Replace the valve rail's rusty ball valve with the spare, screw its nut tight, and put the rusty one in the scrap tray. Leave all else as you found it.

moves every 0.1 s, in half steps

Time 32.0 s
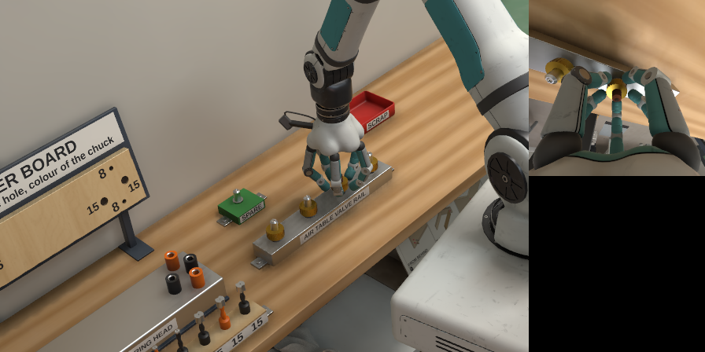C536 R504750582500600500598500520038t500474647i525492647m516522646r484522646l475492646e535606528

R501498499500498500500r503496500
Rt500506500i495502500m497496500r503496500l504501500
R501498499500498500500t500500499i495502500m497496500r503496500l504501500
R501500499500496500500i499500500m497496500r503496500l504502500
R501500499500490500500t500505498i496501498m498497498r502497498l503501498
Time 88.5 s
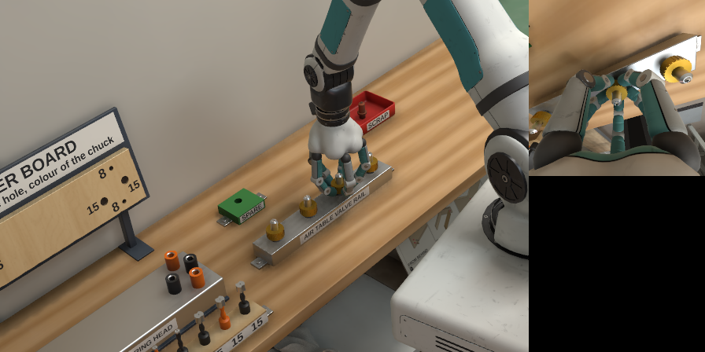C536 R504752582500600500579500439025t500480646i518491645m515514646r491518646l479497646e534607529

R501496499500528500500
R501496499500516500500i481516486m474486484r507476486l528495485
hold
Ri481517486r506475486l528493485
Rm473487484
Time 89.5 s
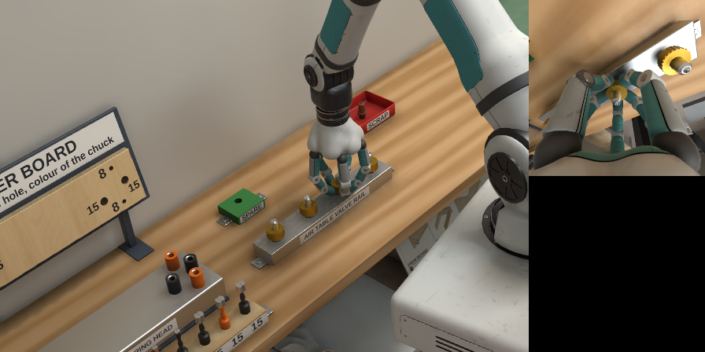C536 R504752581500600500572500430025t500479647i519492646m506519646r490517646l480495646e534607529

Rm484480485r506475486
hold
Rt500517491i480514486m487481487r509480487l526497485
Rt500508496i491506495m494491495r503490495l512500495
R500496500501500501500t500500499i499500500m499500500r500501500l500500501
Rt500499500i501500500m499501500l499499500
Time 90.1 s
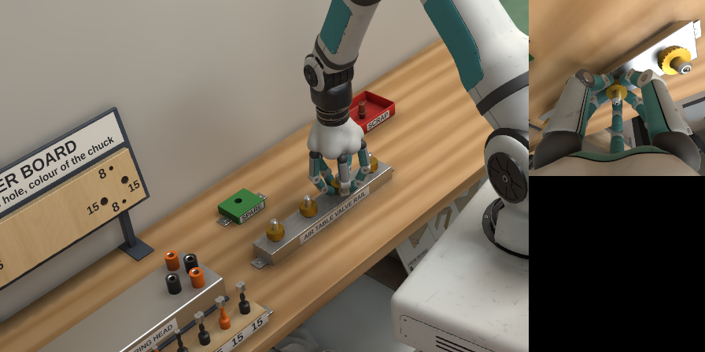C536 R504751581500600500572500431027t500478647i520492646m508519647r489517646l479496647e535607529

Rr499500500
Rt500499500i501501499m499500499r499499499l500498499
R501496499t500498499i501500499m500501498r499500499l499499499
R501486499500502500500t500495500i505499500m504504499r496503500l495497500
R501474499500504500500t500492500i509498500m509507499r493508500l492496500
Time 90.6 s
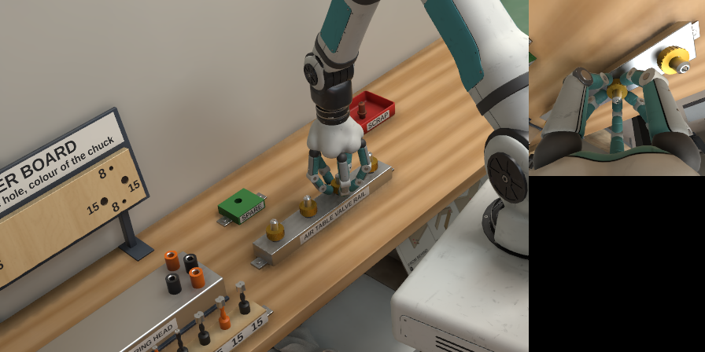C536 R504750582500600500572500430033t500475646i522491646m509522646r487520646l477494646e535606528

R503454497t500490500i512497501m512509500r492510500l490496500
R503434497t500490500i512497500m511508500r493509500l490496500
R508418491t500493500i507498500m507504500
R515410484i504499500
R526420472
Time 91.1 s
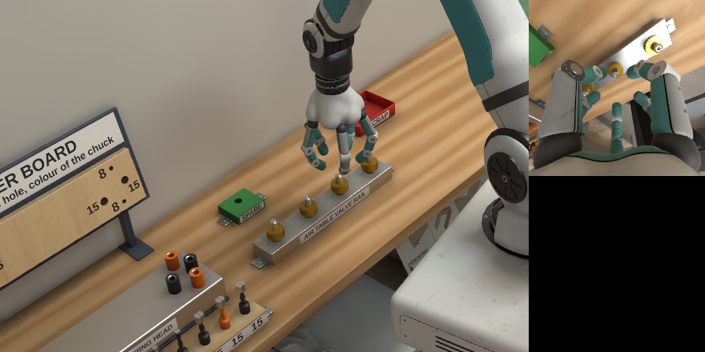C536 R505734580500600501571501429058t500463647i535488646m522531646r478530646l465489646e541595518

R536438462
R536458465
R526474475
R514488485
R505494494
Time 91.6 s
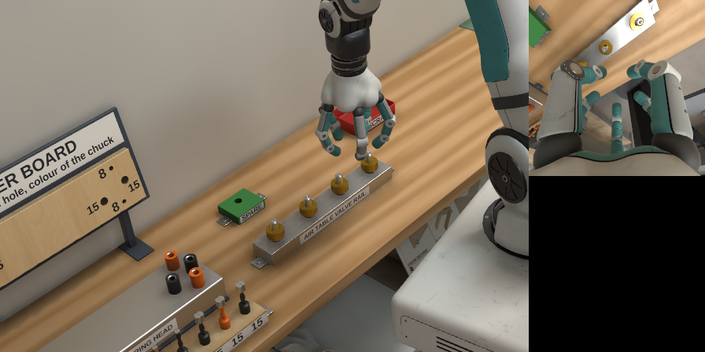C536 R513722572500600501571501429060t500462647i536488646m522531646r478531646l464488646e548588508

hold
hold
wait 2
R503500500
hold
R503500500
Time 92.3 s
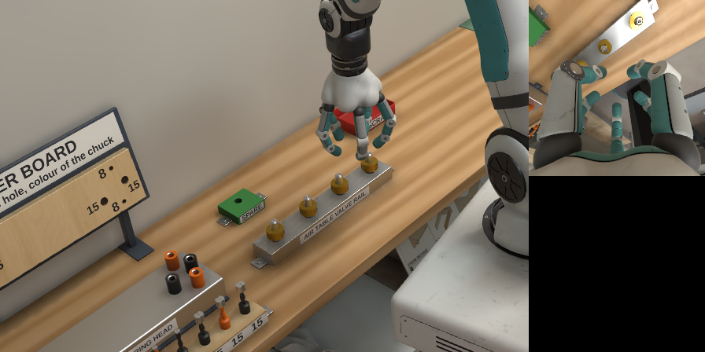C536 R513722572500600500571500429060t500462647i536488646m522531646r478531646l464488646e548588508

hold
hold
hold
hold
hold
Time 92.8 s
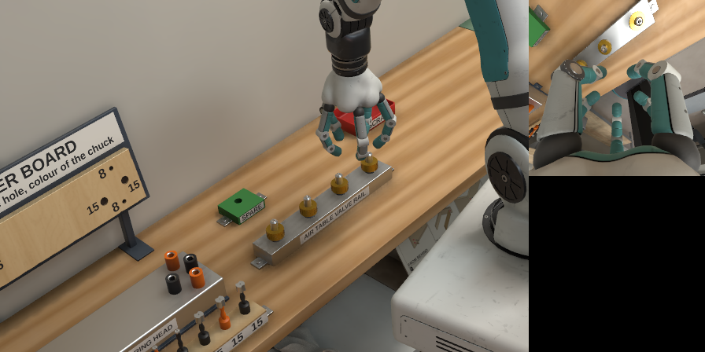C536 R513722573500600500571500429060t500462647i536488646m522531646r478531646l464488646e548588508

hold
hold
hold
hold
hold
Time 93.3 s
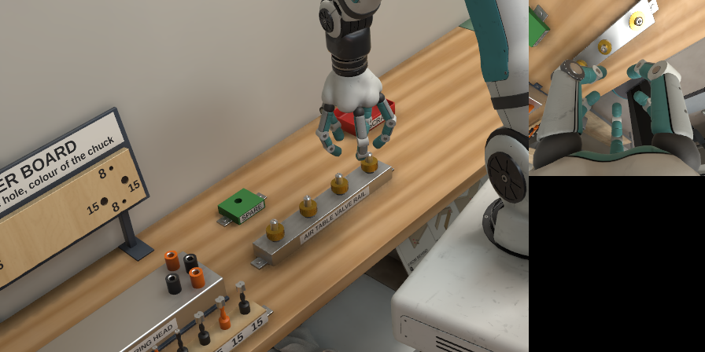C536 R513722573500600500571500429060t500462647i536488646m522531646r478531646l464488646e548588508

done
